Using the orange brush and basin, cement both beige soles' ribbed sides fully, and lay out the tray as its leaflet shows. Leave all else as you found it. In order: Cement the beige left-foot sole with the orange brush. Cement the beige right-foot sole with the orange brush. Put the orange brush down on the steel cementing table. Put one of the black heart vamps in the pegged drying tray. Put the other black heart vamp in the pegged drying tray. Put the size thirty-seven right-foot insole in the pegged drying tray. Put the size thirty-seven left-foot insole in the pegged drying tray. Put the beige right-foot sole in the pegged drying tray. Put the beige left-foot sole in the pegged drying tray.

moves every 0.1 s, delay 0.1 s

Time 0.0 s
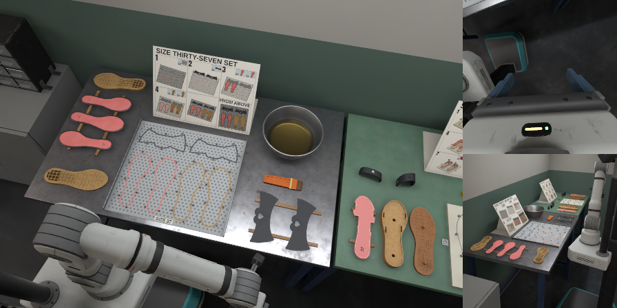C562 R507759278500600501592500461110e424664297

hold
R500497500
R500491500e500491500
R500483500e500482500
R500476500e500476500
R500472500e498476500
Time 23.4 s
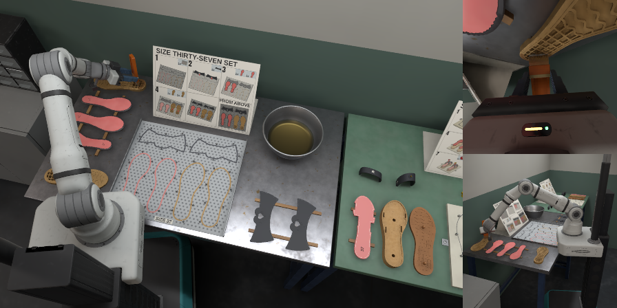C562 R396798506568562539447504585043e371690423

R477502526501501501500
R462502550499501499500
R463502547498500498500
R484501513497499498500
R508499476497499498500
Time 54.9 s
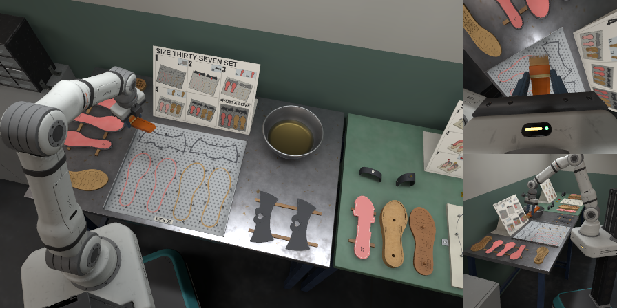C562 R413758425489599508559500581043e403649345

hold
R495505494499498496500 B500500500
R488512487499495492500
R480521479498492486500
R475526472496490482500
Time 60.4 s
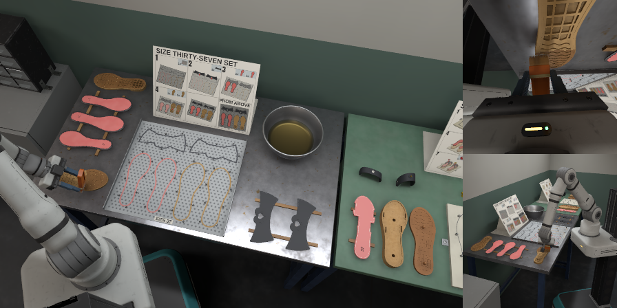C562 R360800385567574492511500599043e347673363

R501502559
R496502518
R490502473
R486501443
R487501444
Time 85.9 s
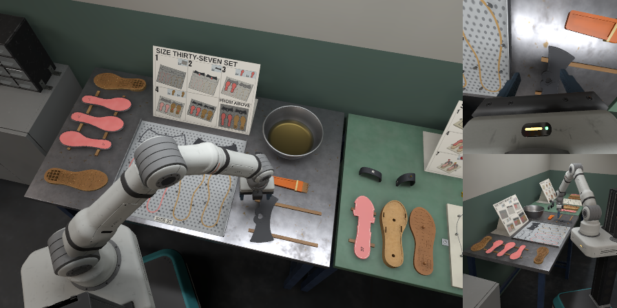C562 R525797364500600500600501492083e464675336

R510515487500509500500
R503513496
hold
hold
hold
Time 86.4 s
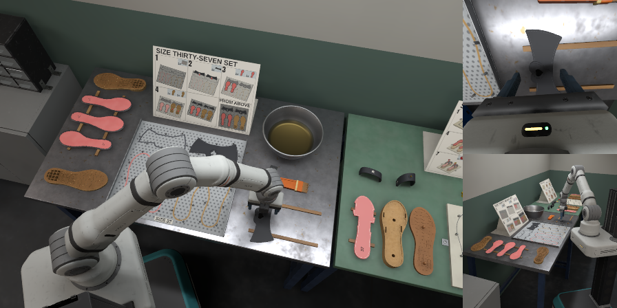C562 R529801359500600500598500480083e467678335

R501506501
R503512501
R503517501
R503517501
R501516501
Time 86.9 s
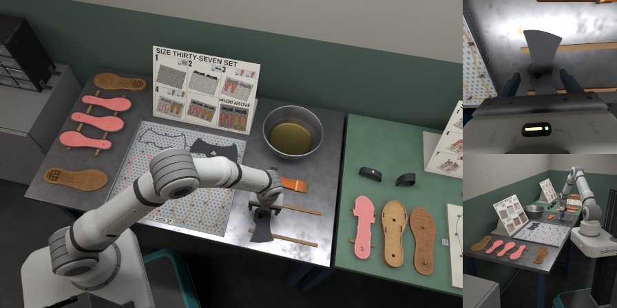C562 R530807359500600500598500480083e470682336

R500513500
R500507500
hold
R500500500
hold
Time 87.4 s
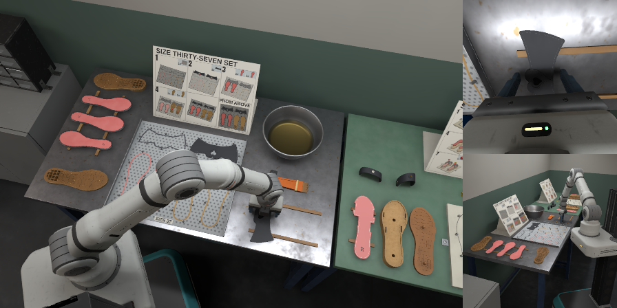C562 R530811359500600500598500480083e471684336

R500500500500500500465
hold
hold
hold
hold
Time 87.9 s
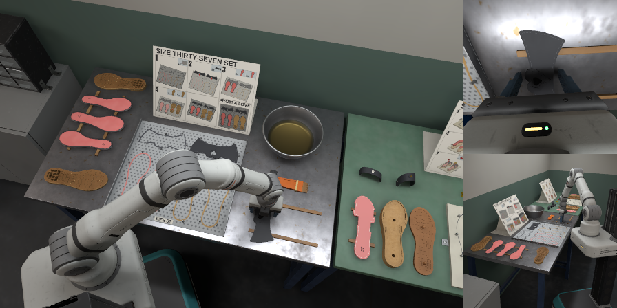C562 R530811359500600500598500480063e471684336

hold
hold
hold
R500489500
R498478501
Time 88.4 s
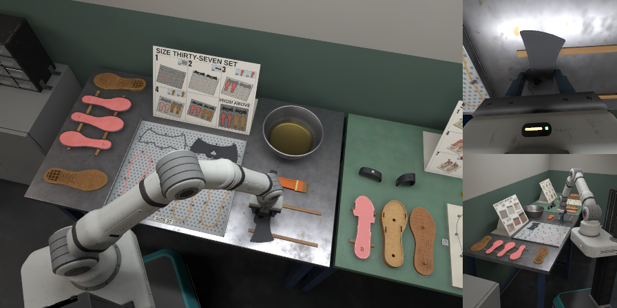C562 R530811359500600500598500480062e471683336

R490470507500496500500
R480471515500492500500
R469480525500487500500
R460492530500483500500
R456499533500481500500
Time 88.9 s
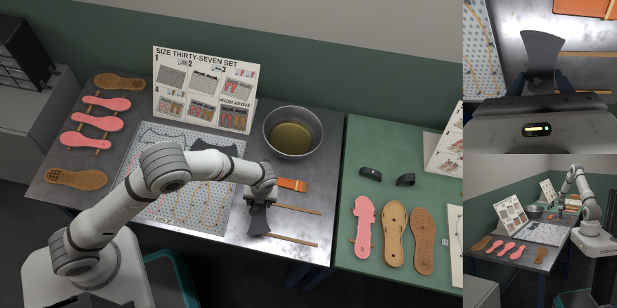C562 R518799368500600500600500497062e460673339

R456500534500481501500
R457500534500482501500
R457500533500482501500
R457500533500482500500
R456500533500481500500
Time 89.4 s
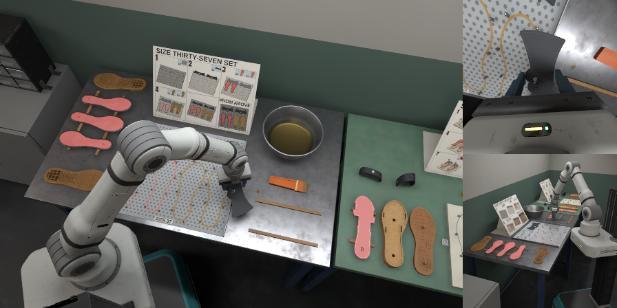C562 R496799385500600500596500530062e449668349

R456500533500481500500
R457500533500481501500
R457500533500482501500
R457500533501482501500
R456500533501482500500
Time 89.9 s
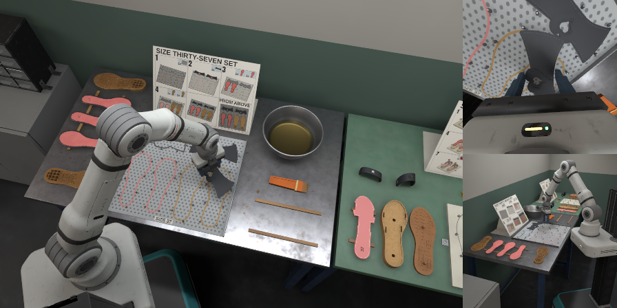C562 R476799401500600499583500556062e437667358

R456500533500482500500
R457500534500481501500
R457500534500481501500
R457501533500482501500
R456500533500482500500
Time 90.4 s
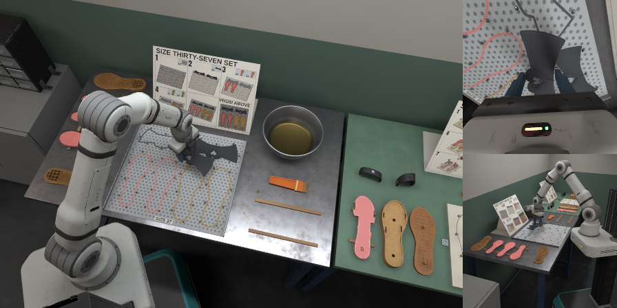C562 R453799418500600499560501580062e425668368

R457500533501482500500
R457500533501481501500
R458503532500482501500
R461507530500483500500
R474513521500489500500
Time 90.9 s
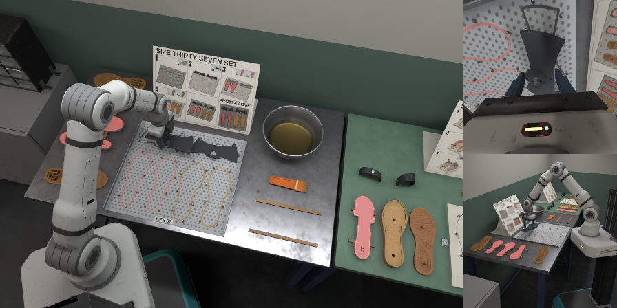C562 R431800434500600499531501595062e413672377

R488517509501495501500
R498512502501499501500
R500505500
hold
hold
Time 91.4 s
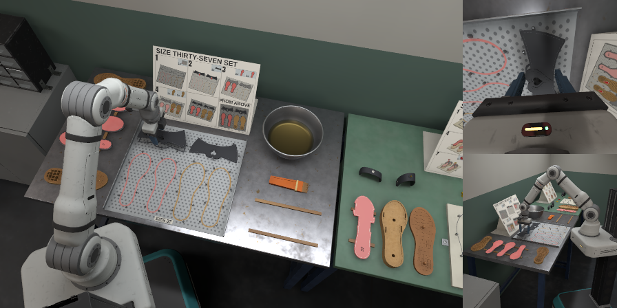C562 R425805438500600500524500597062e412675380

R499506498
R498512496
R498515496
R499514499
R500509500
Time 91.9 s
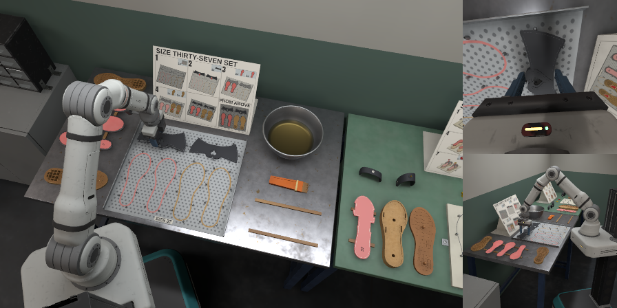C562 R425811437500600500524501597062e412678382

R500505500
R500503500
hold
hold
R500503500500500500511
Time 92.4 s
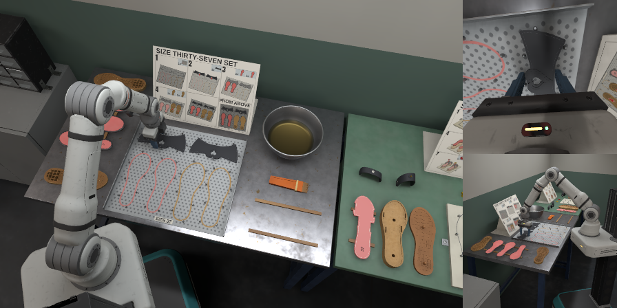C562 R425811437500600500524500597062e412678383

hold
hold
hold
R500500500
hold
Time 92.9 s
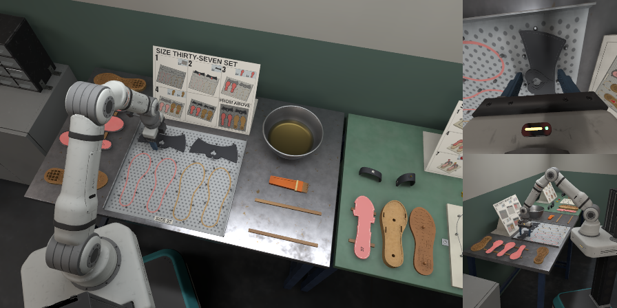C562 R425812437500600500524500597073e412679383

hold
hold
R500498500
R500497500500500500475
hold
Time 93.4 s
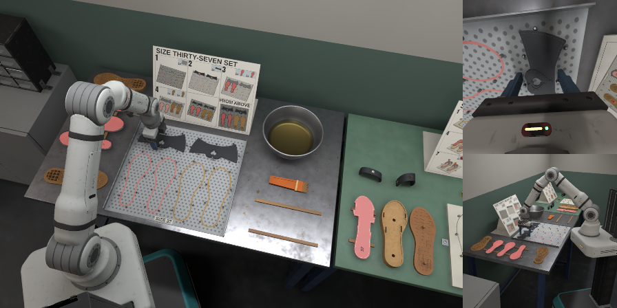C562 R425812437500600500524500597073e412678383

hold
hold
hold
R501500500
R502500500
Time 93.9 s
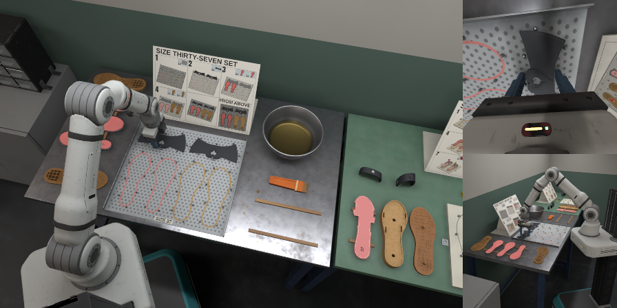C562 R425811437500600500524500597062e412678383

hold
R501501500500500499500
R500501500499500498500
R499502499
R499501500500500499500
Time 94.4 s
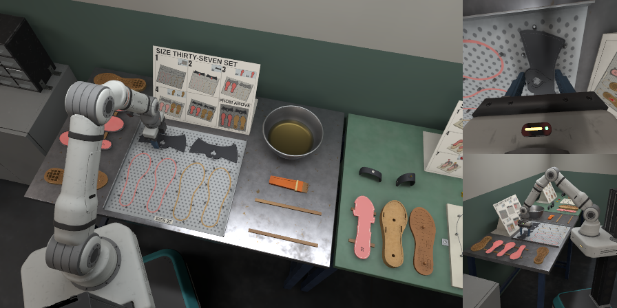C562 R425812437502600499524501597062e412679383

hold
R500500500
hold
R500500500500500500511
hold
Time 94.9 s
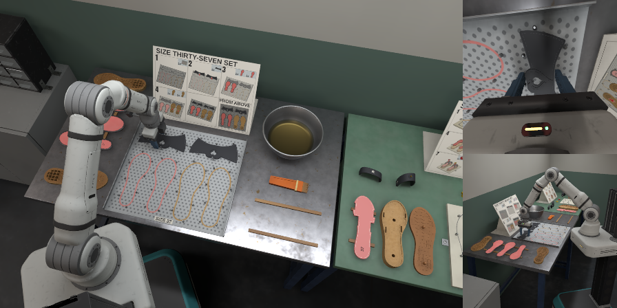C562 R425812437502600499524500597062e412679383

hold
hold
hold
hold
hold
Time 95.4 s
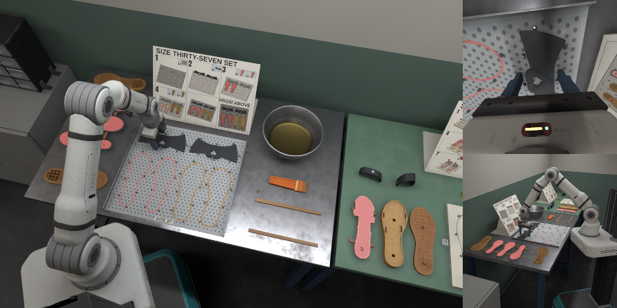C562 R425812437502600499524500597073e412679383

hold
R500489499
R498477499500499500497
R489468499
R476469499
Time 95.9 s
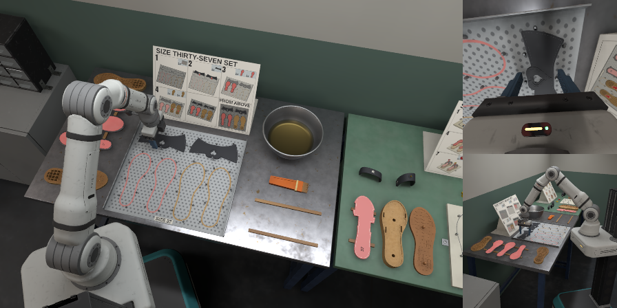C562 R425806437502600500523500597071e410674379

R460479499
R449490498
R443496498500499501500
R443497497
R443497497500499501500
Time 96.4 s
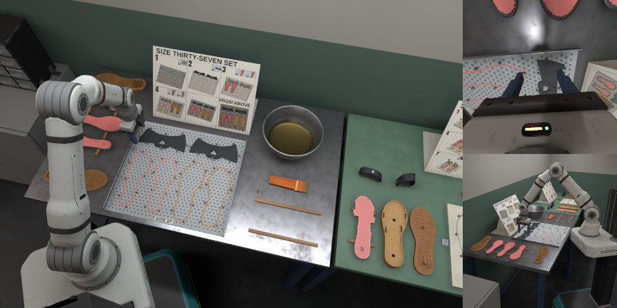C562 R401798436502600500522500598070e396668376

R443497497500499501500
R443497498
R443497498500499501500
R444498498
R447500498500499501500
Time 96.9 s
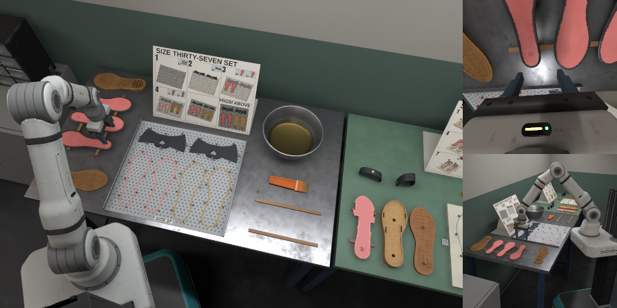C562 R369797434501600500520500598070e381668374

R463508498
R481515499
R494513500
hold
R500500499
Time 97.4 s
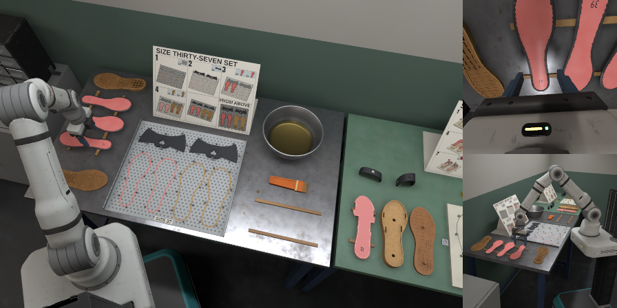C562 R359801434500600500520500598070e375671376

hold
hold
hold
R499505499
R498512498
